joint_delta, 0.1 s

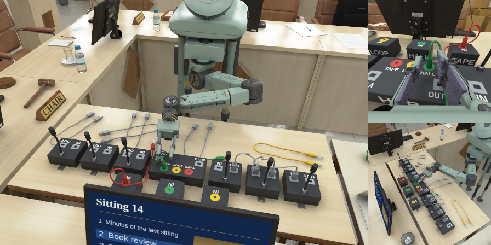R joints -51 104 87 122 156 77 -94, 864 -47 85, 97 12 -20, 13 -99 3, 29. Torso joints 432. Base. Camera 1645 162 827, -79 -14 -60, -19 98 1

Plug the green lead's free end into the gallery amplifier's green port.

R476528440549398538520500 B500500500
